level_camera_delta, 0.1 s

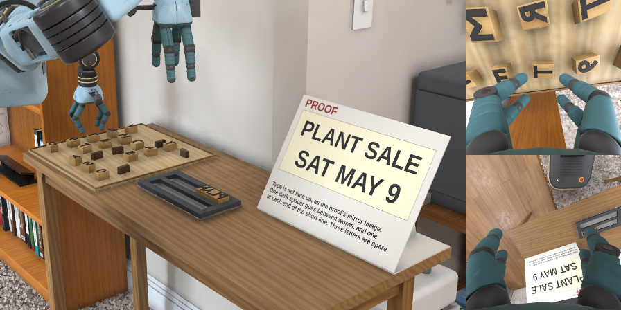R -112 310 1337, 0 100 0, -30 0 95, 112, tips 19 -66 131, 19 66 131, -19 66 131, -19 -66 131. L -441 682 2146, -4 100 6, -86 0 -50, 44, tips 18 30 131, 19 -30 131, -19 -29 131, -19 29 131. Base. Camera 736, 0 34 94, 100 0 0

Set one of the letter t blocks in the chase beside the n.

Rt500500500i500500500m500500500r500500500 L502514498500500500501i500500500m500500500r500500500
